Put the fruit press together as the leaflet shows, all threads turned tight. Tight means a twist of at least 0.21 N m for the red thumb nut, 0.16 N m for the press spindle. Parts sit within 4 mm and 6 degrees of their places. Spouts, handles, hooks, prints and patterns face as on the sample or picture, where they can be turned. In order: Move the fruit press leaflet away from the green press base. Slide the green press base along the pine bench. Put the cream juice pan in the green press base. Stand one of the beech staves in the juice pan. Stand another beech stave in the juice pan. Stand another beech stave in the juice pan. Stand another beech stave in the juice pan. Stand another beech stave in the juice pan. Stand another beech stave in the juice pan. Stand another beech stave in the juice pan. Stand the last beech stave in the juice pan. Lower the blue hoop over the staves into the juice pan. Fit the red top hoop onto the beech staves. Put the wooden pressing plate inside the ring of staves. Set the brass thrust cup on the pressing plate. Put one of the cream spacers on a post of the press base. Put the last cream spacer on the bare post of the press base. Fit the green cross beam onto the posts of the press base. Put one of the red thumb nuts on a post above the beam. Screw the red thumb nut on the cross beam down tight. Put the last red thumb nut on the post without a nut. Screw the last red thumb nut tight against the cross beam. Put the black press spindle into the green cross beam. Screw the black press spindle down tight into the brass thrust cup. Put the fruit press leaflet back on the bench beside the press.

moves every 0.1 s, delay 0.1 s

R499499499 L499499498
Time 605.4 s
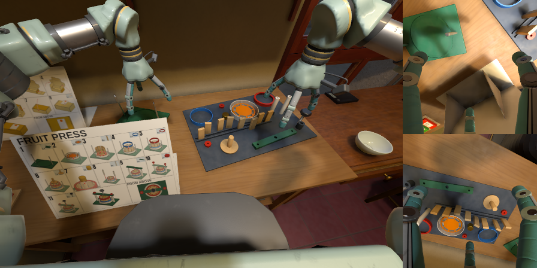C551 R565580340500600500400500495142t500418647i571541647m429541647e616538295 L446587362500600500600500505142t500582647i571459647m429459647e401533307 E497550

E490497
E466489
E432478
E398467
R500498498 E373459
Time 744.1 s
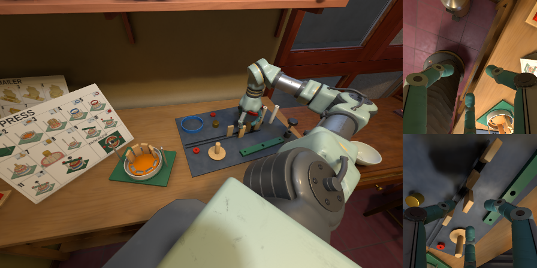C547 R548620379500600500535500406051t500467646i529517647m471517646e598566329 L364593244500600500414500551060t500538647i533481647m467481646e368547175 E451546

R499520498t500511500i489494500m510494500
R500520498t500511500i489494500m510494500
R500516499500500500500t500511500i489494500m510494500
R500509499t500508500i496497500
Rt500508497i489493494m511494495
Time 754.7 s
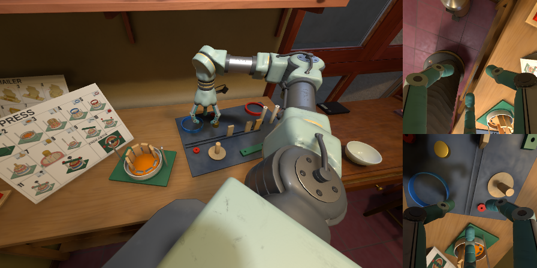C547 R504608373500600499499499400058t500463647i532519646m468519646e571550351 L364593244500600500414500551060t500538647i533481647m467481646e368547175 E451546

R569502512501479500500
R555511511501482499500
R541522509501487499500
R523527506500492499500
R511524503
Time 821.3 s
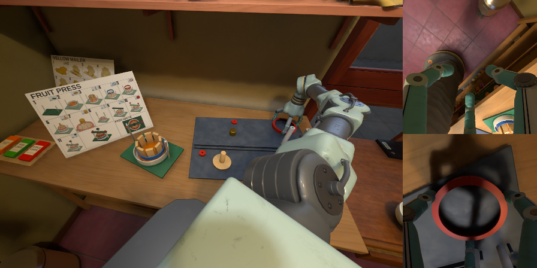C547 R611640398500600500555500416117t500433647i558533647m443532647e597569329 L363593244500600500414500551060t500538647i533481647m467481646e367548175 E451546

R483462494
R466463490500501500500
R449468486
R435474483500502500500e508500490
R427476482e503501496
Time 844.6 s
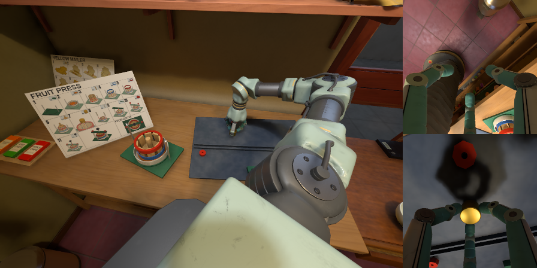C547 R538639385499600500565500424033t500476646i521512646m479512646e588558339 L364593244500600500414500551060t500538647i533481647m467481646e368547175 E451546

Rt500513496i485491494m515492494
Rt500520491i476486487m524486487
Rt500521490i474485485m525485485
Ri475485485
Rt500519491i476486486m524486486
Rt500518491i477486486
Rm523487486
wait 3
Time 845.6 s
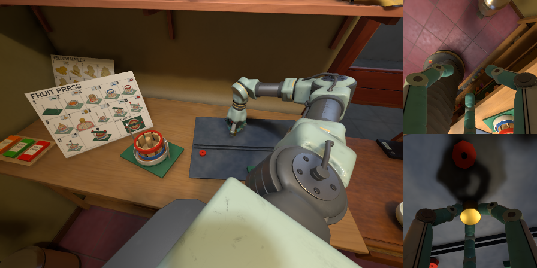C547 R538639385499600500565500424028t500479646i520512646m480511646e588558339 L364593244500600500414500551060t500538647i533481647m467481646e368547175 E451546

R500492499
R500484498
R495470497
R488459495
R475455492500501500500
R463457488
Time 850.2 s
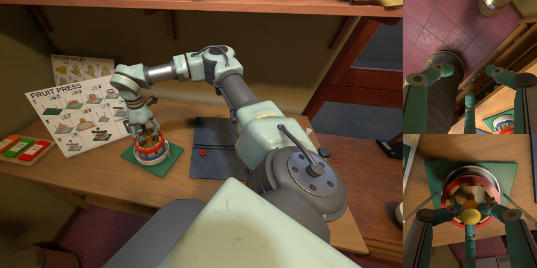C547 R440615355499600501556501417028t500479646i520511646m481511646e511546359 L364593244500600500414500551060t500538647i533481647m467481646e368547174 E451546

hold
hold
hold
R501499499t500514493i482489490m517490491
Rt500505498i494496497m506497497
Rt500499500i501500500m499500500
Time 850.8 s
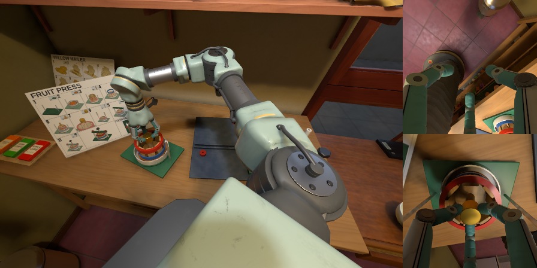C547 R440616354499600501556501417029t500478646i520511646m481511646e511547359 L364593244500600500414500551060t500538647i533481647m467481646e368547174 E451546

R501497499t500498500i502501500m498501500
R500491499t500497500i502501500m498501500
R501483499t500496500i503502500m497502500
R506470499t500488500i510506500m490506500
R516461500t500486500i511507500m488507500
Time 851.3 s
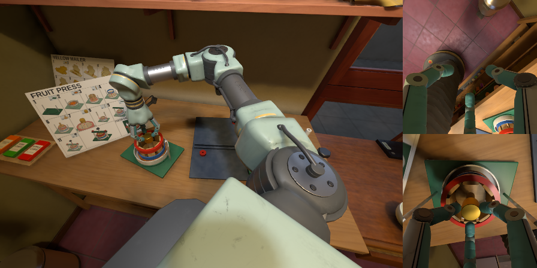C547 R440613354499600501556502417037t500474646i524513646m477513646e511546359 L364593244500600500414500551060t500538647i533481647m467481646e368547174 E451546

R531460503500499501500
R546466505500498500500t500494500i505503500
R562479508500497500500
R572489510500496500500
R578496511500496500500
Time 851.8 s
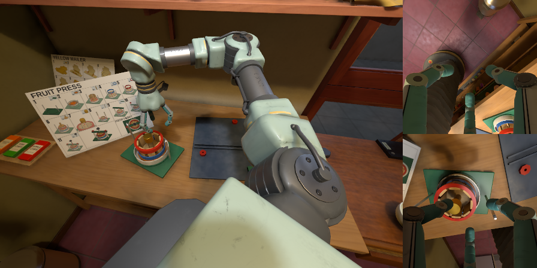C547 R456600356498600501558502418063t500460646i534520646m466520646e525538360 L364593244500600500414500551060t500538647i533481647m467481646e368547175 E451546

R579498511499496499500e574504492
R578497510499496499500
R578497510499496499500
R578497510500496499500
R578498510500496499500
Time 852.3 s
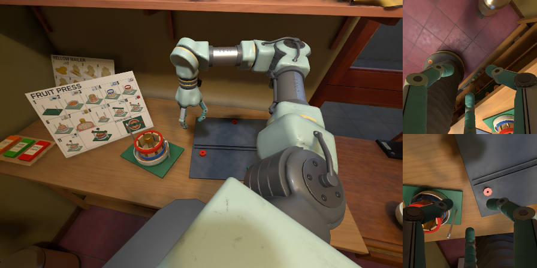C547 R489600361498600501563501422063t500460646i534520646m466520646e557541356 L364593244500600500414500551060t500538647i533481647m467481646e368547175 E451546

R578497510500496499500
R578497510500496499500
R578497510500496499500
R578497509500496499500
R578498508500496499500
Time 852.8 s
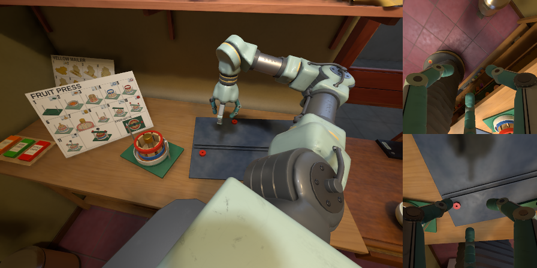C547 R521599366498600500567501426063t500460646i534520646m466520646e585554342 L364593244500600500414500551060t500538647i533481647m467481646e368547175 E451546

R578498507500496499500
R579498506500496499500e538504457
R579497505500496499500e537490455
R579497504501496499500e533481456
R579498502501496499500e528484458
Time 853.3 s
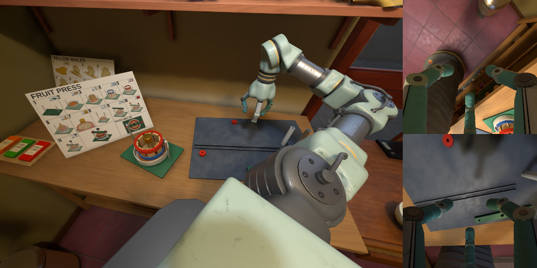C547 R554599369498600499571501430063t500460646i534520646m466520646e602561324 L364593244500600500414500551060t500538647i533481647m467481646e368548175 E451546

R579499498501496499500e524489459
R578500494500496499500e520492462
R574502492500496499500e517493464
R567505492500496499500e513495469
R554514494501497499500e509501477
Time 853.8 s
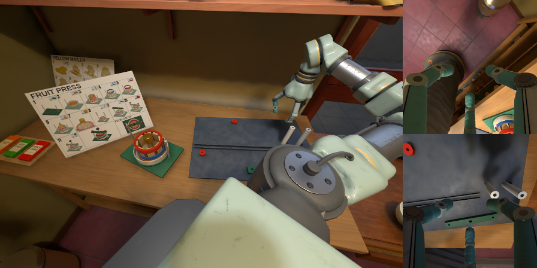C547 R587599369499600500575501434063t500460646i534520646m466520646e613556306 L364593244500600500414500551060t500538647i533481647m467481646e367547175 E451546

R539523496e505511485
R522527498
R510523500
R503515499
hold
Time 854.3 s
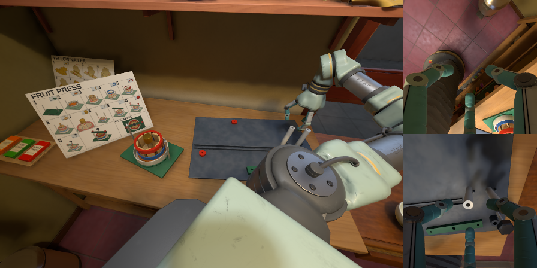C547 R600609368499600500577501436063t500460646i534520646m466520646e615560299 L363593244500600500414500551060t500538647i533481647m467481646e367548175 E451546

hold
hold
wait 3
R499499499
hold
hold
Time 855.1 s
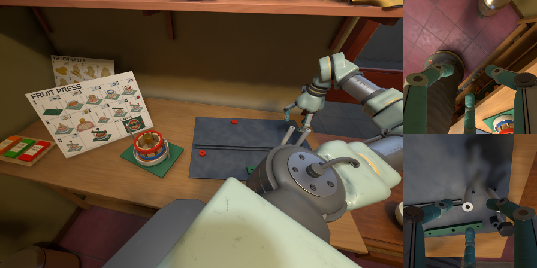C547 R600610368499600500577501436063t500460646i534520646m466520646e615561299 L363593244500600500414500551060t500538647i533481647m467481646e367548175 E451546

hold
R498503499500499500500t500504500i497498500m503498500
R497510500t500511500i490494500m510494500
R497519501t500511500
R498525500t500511500i490494500m510494500
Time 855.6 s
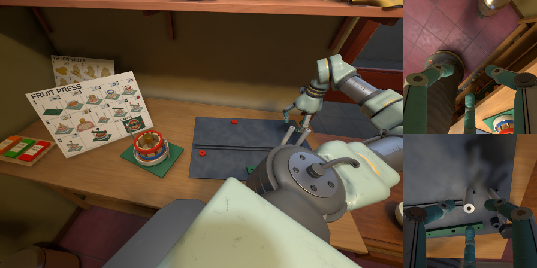C547 R599613368500600500577500437051t500467646i529517646m471517646e615561300 L363593244500600500414500551060t500538647i533481647m467481646e367548175 E451546

R499528500t500511500i490494500m510494500
R499528498t500511500i490495500m509494500e498517500
R500524498500500500500t500511500i490495500m510494500e498515500
R500519498t500504498i493497497m506497497e498514500
R500511499t500502500i498499500m502499500
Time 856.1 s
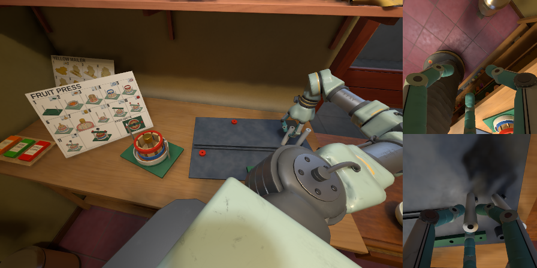C547 R599624368499600500577500437019t500483646i515509647m485509646e614567299 L363593244500600500414500551060t500538647i533481647m467481646e367547175 E451546

R500505499t500503499i496497498m504498498
Rt500512496i487492494m513492494
Rt500519490i478486485m522487486
Rt500520489i476485484m524486484
hold
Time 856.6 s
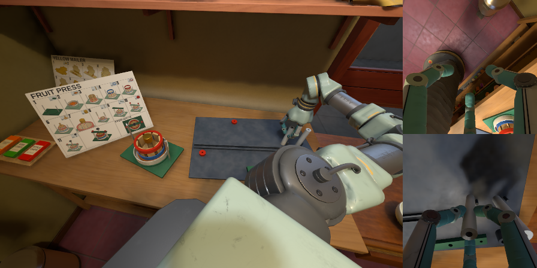C547 R599626368500600500577500437014t500485646i512508645m488508645e614569299 L363593244500600500414500551060t500538647i533481647m467481646e367547175 E451546

Rt500520489m522486485
Ri478485484
Rm521486485
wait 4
R501491499
R501483499
R497470499
R490462499e501482504
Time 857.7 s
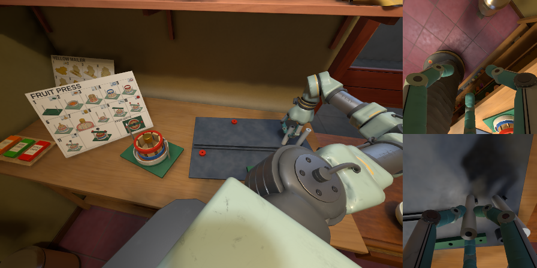C547 R599624368500600500577500437013t500485646i512508645m488507645e614568299 L363593244500600500414500551060t500538647i533481647m467481646e367547175 E451546

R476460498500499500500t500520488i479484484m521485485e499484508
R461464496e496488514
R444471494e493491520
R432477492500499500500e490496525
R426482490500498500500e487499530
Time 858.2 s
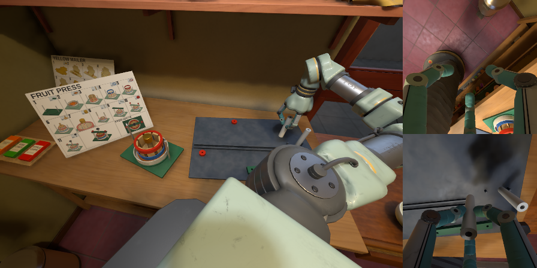C547 R588610368500600500578500437013t500485646i512508645m488507645e614562303 L363593244500600500414500551060t500538647i533481647m467481646e367547175 E451546

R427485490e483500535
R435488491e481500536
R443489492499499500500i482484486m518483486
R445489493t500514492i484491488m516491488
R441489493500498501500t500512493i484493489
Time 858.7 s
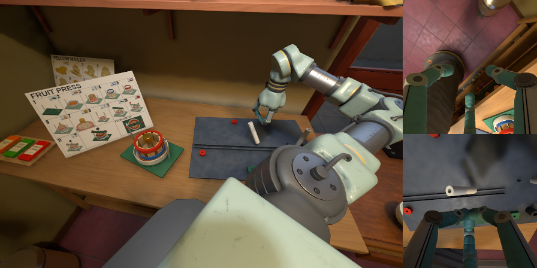C547 R559604364501600500579500439000t500492642i506501641m494502641e608561316 L364593244500600500414500551060t500538647i533481647m467481646e368547175 E451546

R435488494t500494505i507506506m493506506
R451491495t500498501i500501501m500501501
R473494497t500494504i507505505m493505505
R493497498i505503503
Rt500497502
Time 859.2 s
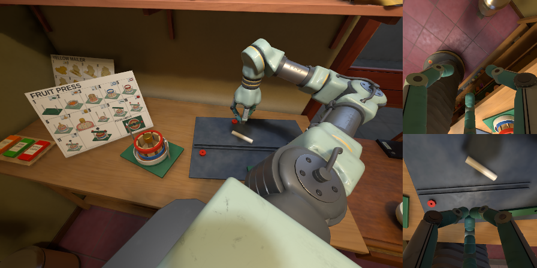C547 R537600362500600500580500440003t500489645i508504644m492504644e598558330 L364593244500600500414500551060t500538647i533481647m467481646e368547175 E451546

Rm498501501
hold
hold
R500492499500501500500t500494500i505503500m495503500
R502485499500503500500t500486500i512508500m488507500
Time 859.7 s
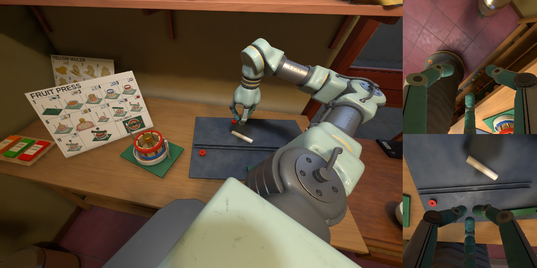C547 R537600362500600500580500440012t500486647i513507647m488507647e598558330 L364593244500600500414500551060t500538647i533481647m467481646e368547175 E451546

R508480500500510500500t500486500m488507500
R513480501500518500500t500491500
R518487502500524500500
R521496503500528500500i502501500
R523508504500530500500
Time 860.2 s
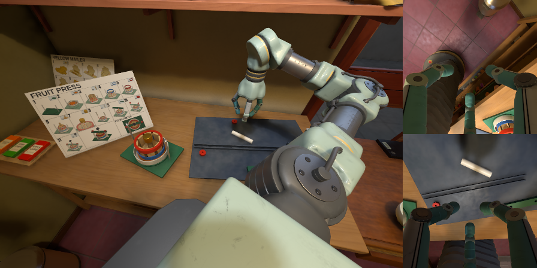C547 R540594363500600500569500428040t500471647i524514647m476514647e599557329 L364593244500600500414500551060t500538647i533481647m467481646e368547175 E451546

R524519505500532499500
R524534508500535499500
R525547510500538500500
R525556512500539500500
R524557512501536500500e506523487
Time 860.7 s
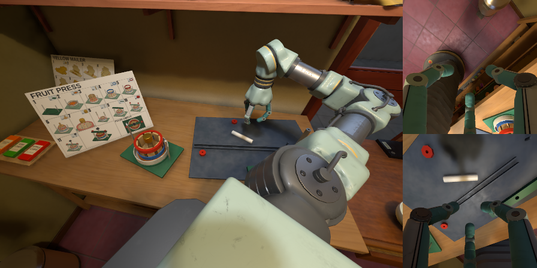C547 R550604366500600500527500404042t500471647i525515647m475514647e603561323 L364593244500600500414500551060t500538647i533481647m467481646e368547175 E451546

R519554509501528500500e503523490
R513548506501520500500e500522494
R506537502
R502526500
R501514498
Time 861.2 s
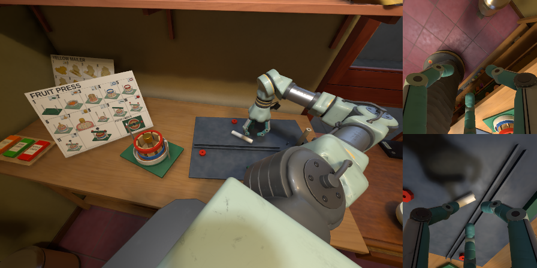C547 R557626371500600500488500401042t500471647i525515647m475514647e605570318 L364593244500600500414500551060t500538647i533481647m467481646e367547175 E451546

hold
hold
hold
R500498499
R500499499
R501504500
